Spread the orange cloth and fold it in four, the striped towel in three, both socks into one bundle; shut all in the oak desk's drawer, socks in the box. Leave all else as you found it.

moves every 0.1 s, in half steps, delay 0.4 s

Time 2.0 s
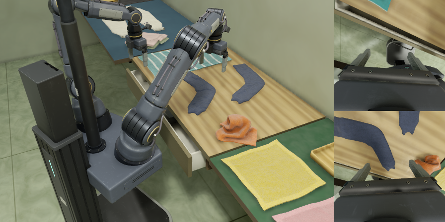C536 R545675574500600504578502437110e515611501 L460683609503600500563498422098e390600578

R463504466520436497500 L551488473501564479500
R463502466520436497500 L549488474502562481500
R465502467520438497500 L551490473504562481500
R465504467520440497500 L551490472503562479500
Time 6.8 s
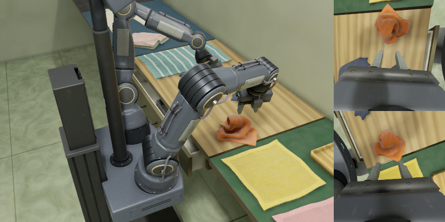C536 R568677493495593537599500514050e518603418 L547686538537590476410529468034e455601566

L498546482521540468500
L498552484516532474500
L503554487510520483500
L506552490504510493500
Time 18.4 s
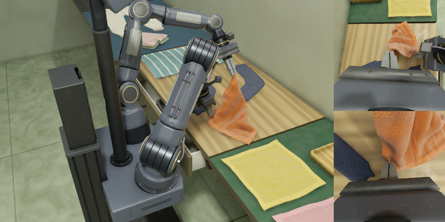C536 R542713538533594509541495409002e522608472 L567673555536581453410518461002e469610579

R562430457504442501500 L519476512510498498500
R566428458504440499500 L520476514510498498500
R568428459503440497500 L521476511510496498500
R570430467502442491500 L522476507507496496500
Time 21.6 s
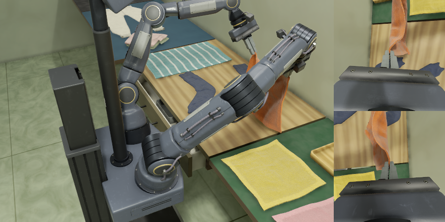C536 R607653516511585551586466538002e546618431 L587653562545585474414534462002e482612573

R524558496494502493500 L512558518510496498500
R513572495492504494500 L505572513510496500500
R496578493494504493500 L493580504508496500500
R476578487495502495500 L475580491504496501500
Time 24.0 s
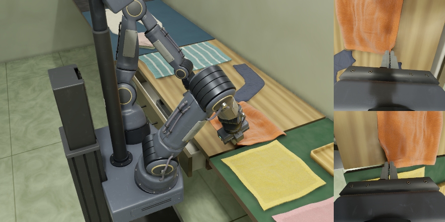C536 R559714492522589539585462537002e523605420 L537715542544589490415538462002e464601562

hold
R498498499
R498498499500500500500
L498500500
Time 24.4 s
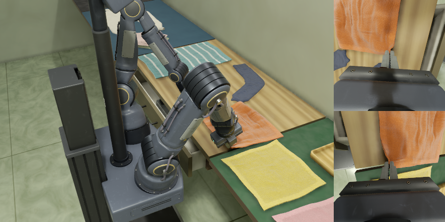C536 R554716490522590538585463537002e521604421 L532716540543590491415537463004e463599559

hold
hold
hold
R491490496 L491490496
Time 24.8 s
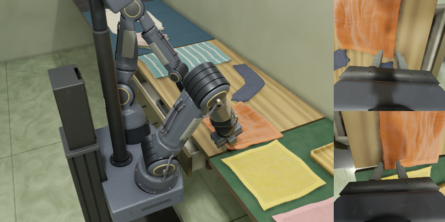C536 R554716489523590538585463537036e521604421 L532716540543590491415537463036e463599559

R484480493 L482480492
R475458489 L474458488
R477444491498500500505 L477444489500500502505
R498442500495500503500 L500442498501500506500
R526452516491500506500 L532454507500500510500
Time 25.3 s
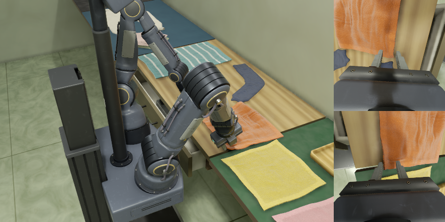C536 R554715489522590538585463537036e520603420 L532715540543590491415537463036e462599559

R561478533488502511500 L569478514500500516500
R584498544485504514500 L594498523503500522500
R595510547481504515500 L607508528504498524500
R597510547480502513500 L607510528503498522500
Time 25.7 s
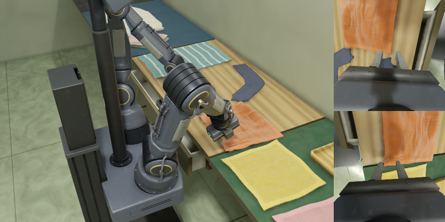C536 R551705488522590536585464538036e508601415 L528705539542590492415536463036e449599560

R595510547480502513500 L605510528503498522500
R598510549480504513500 L608508530503500522500
R600510550482504510500e588570578 L610510530503500522500
R598508549482504510500 L608510530503498522500
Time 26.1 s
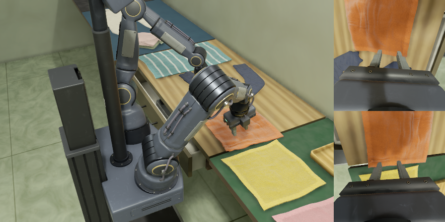C536 R567703496514596526589477540041e528607422 L547703543528596493410524463041e468601561

R589506545482504510500 L601508527505498519500
R584506542484502510500 L592504525504498518500
R565504532487502507500 L573502520503500514500
R546502522491502504500 L551502515502500510500
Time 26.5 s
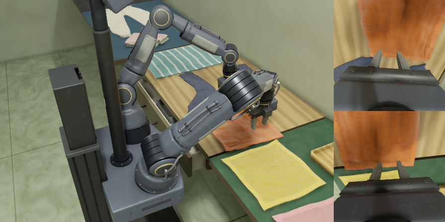C536 R588706507504599511591492540041e548619437 L570706549511599495407508463041e494613561

R523498511496502501500 L527500508
hold
R500498500
hold
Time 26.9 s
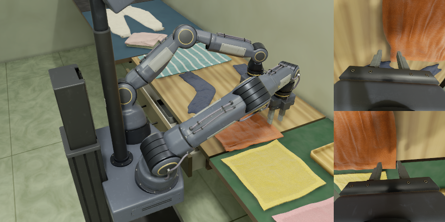C536 R605708516495600499592505539041e559635456 L589708554496600497407495462041e515631557

hold
R498504499 L499502494
R495510497 L500510484
R495520495500502500500 L503520470
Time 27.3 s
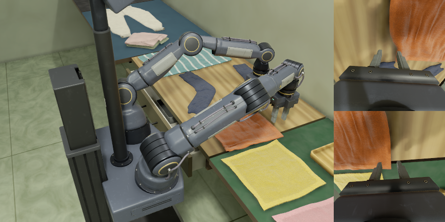C536 R609708517494600498592506538041e560638460 L593708555494600498408494462041e518636555

R494530493 L504530458500502500500
R494536493500502500500 L504536456
R494536493 L503538460500502500500
R493534496 L502534473
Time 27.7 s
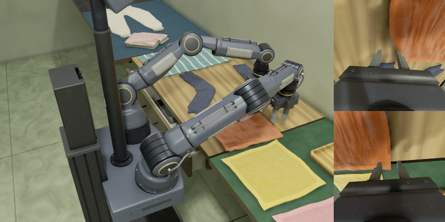C536 R608709517495600498592506538041e560639460 L593709554495600498408494462041e519636555

R495528497 L501528485
R498520499 L499520494
R500510500 L498512499
R498504500
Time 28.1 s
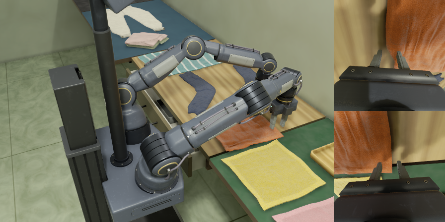C536 R608717516494600498593506537041e561640458 L594716545494600498407494463041e521639551

L498504500
hold
hold
R498504500500500500460 L498504499500500500460
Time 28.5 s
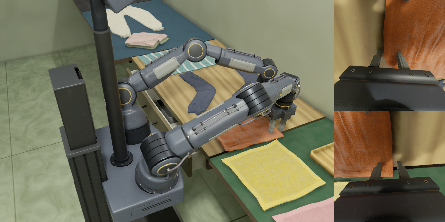C536 R607721515494600498593506537041e562641458 L595721543495600498407494463041e522641550

R498504500500500500460
R498504500500500500460
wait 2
R500504500500500500490 L498504500
R500504500500500500491
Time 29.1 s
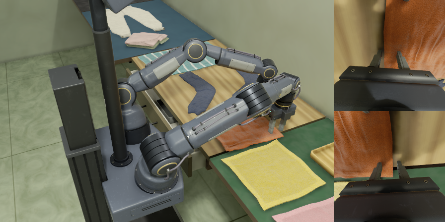C536 R607721515494600498593506537041e562641458 L595721543494600498407494463041e523641550

R500506498500500498495
hold
hold
hold
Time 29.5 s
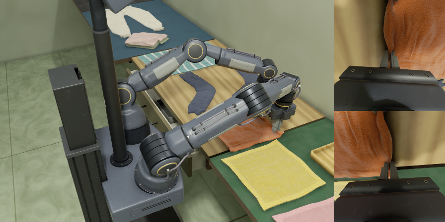C536 R607721515494600498593507537004e562642459 L595721543494600498407494463004e523641550

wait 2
R493494497501500498500 L492494500501500498500
R484478493 L485480497501500496500
R469456489503500493500 L469458491503502493500
R455436484504502491500 L457438485504500491500
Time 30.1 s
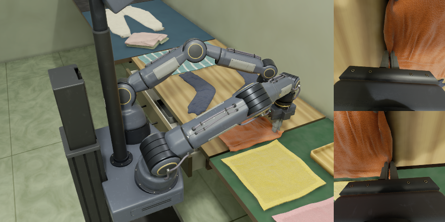C536 R607721515495600498593506537004e562641458 L595721543494600498407494463004e523641550

R441428477504500489500 L445434478505500488500
R432434475504500489500e454432445 L437438476505500488500
R422446473505500488500 L428448472504500489500
R417460470504500491500 L423462471504500489500
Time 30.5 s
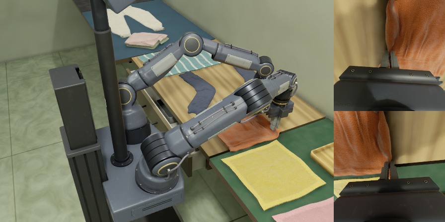C536 R603715514498600499593502537004e560636455 L591715542498600499407498464004e519634551

R412476467504500491500 L418478468505500488500
R410492466504500489500 L414492467505500488500
R410512466505500488500 L414510467504500489500
R415528471505500488500 L421526469504500489500
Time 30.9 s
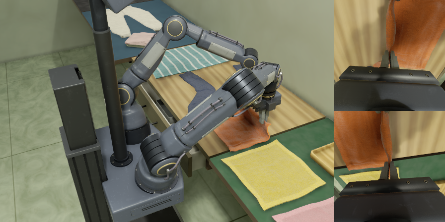C536 R588702508507600503593493536004e549620443 L577703536506600502407506464004e504617551

R426542474504500489500 L432538473505500488500
R435550476504500489500 L441546475505500488500
R451548483504500491500 L455546482504500491500
R464546486504500493500 L464544488503500493500e499496471
